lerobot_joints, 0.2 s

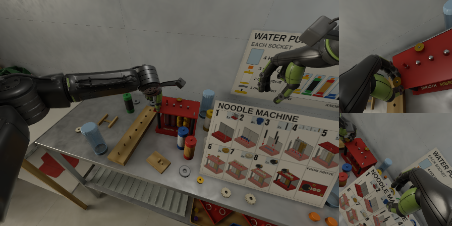R joints 128 68 -95 119 93 -82 42, 423 -260 1181, 0 0 -100, 98 18 0, 34, tips 15 22 125, 24 72 126, 7 71 125, -10 40 66, -22 39 59. L joints 95 24 -98 89 59 -71 74, 588 60 987, 0 0 -100, -100 -3 0, 18, tips 17 -30 124, 23 -63 125, 6 -62 125, -10 -40 59, -21 -40 54. Torso joints 430. Base. Head 1 43. Camera 105 0 1404, 73 2 -69, 2 -100 0
{"right_j1.pos": 128.3, "right_j2.pos": 67.9, "right_j3.pos": -95.1, "right_j4.pos": 118.7, "right_j5.pos": 92.6, "right_j6.pos": -81.9, "right_j7.pos": 42.2, "right_grip.pos": 36, "right_thumb_x.pos": 15.0, "right_thumb_y.pos": 22.2, "right_thumb_z.pos": 124.8, "right_index_x.pos": 23.8, "right_index_y.pos": 71.6, "right_index_z.pos": 125.7, "right_middle_x.pos": 6.5, "right_middle_y.pos": 71.3, "right_middle_z.pos": 125.1, "right_ring_x.pos": -10.0, "right_ring_y.pos": 40.1, "right_ring_z.pos": 65.8, "right_little_x.pos": -21.5, "right_little_y.pos": 39.2, "right_little_z.pos": 59.5, "left_j1.pos": 95.2, "left_j2.pos": 23.6, "left_j3.pos": -98.2, "left_j4.pos": 88.5, "left_j5.pos": 59.3, "left_j6.pos": -70.8, "left_j7.pos": 74.4, "left_grip.pos": 19, "left_thumb_x.pos": 17.0, "left_thumb_y.pos": -29.7, "left_thumb_z.pos": 124.2, "left_index_x.pos": 23.3, "left_index_y.pos": -63.3, "left_index_z.pos": 125.3, "left_middle_x.pos": 5.9, "left_middle_y.pos": -62.0, "left_middle_z.pos": 124.5, "left_ring_x.pos": -10.0, "left_ring_y.pos": -40.4, "left_ring_z.pos": 59.2, "left_little_x.pos": -21.3, "left_little_y.pos": -39.9, "left_little_z.pos": 54.1, "t1.pos": 430.1, "forward.pos": 0.0, "left.pos": 0.0, "turn_left.pos": 0.0, "pan.pos": 1.1, "tilt.pos": 43.2}

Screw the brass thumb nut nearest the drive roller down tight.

{"right_j1.pos": 128.3, "right_j2.pos": 67.9, "right_j3.pos": -95.2, "right_j4.pos": 118.6, "right_j5.pos": 92.6, "right_j6.pos": -81.9, "right_j7.pos": 42.2, "right_grip.pos": 36, "right_thumb_x.pos": 15.1, "right_thumb_y.pos": 21.5, "right_thumb_z.pos": 124.6, "right_index_x.pos": 23.9, "right_index_y.pos": 71.5, "right_index_z.pos": 125.7, "right_middle_x.pos": 6.2, "right_middle_y.pos": 71.8, "right_middle_z.pos": 125.1, "right_ring_x.pos": -10.1, "right_ring_y.pos": 40.4, "right_ring_z.pos": 66.4, "right_little_x.pos": -20.9, "right_little_y.pos": 38.6, "right_little_z.pos": 59.6, "left_j1.pos": 94.3, "left_j2.pos": 28.6, "left_j3.pos": -97.6, "left_j4.pos": 87.6, "left_j5.pos": 68.3, "left_j6.pos": -56.3, "left_j7.pos": 47.0, "left_grip.pos": 4, "left_thumb_x.pos": 16.1, "left_thumb_y.pos": -41.8, "left_thumb_z.pos": 120.8, "left_index_x.pos": 22.6, "left_index_y.pos": -57.6, "left_index_z.pos": 124.0, "left_middle_x.pos": 6.1, "left_middle_y.pos": -58.8, "left_middle_z.pos": 123.0, "left_ring_x.pos": -10.1, "left_ring_y.pos": -40.9, "left_ring_z.pos": 58.0, "left_little_x.pos": -21.2, "left_little_y.pos": -40.8, "left_little_z.pos": 52.8, "t1.pos": 429.9, "forward.pos": 0.0, "left.pos": 0.0, "turn_left.pos": 0.0, "pan.pos": 1.2, "tilt.pos": 43.2}
